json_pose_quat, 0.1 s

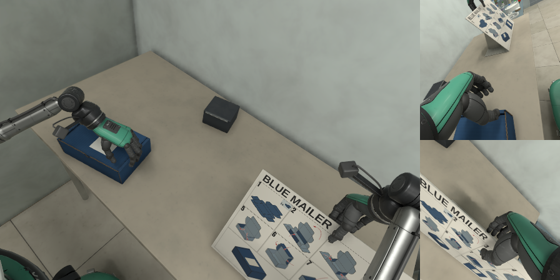R 591 -350 244, -43 0 -90, 89 14 -42, 38, tips 15 20 124, 21 73 125, 4 73 125, -13 74 122, -27 76 109. L 417 205 130, -7 -15 -99, -55 83 -8, 40, tips 15 -19 125, 21 -74 126, 4 -74 125, -12 -75 122, -27 -77 109. Base. Camera 206 -212 775, 55 34 -76, 64 -76 13
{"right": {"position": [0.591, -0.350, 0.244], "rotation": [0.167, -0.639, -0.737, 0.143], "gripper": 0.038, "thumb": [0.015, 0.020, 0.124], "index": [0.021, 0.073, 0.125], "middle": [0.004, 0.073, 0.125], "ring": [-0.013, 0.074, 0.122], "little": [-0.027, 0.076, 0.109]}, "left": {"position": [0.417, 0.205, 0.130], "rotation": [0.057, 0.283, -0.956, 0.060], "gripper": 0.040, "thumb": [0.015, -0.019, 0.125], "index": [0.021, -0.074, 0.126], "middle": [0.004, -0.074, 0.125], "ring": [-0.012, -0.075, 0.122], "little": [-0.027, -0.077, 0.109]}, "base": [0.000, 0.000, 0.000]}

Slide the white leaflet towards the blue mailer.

{"right": {"position": [0.590, -0.350, 0.244], "gripper": 0.030, "thumb": [0.015, 0.024, 0.124], "index": [0.021, 0.068, 0.125], "middle": [0.004, 0.068, 0.125], "ring": [-0.013, 0.069, 0.122], "little": [-0.027, 0.072, 0.109]}, "left": {"index": [0.021, -0.074, 0.125], "ring": [-0.012, -0.074, 0.122], "little": [-0.028, -0.076, 0.109]}}
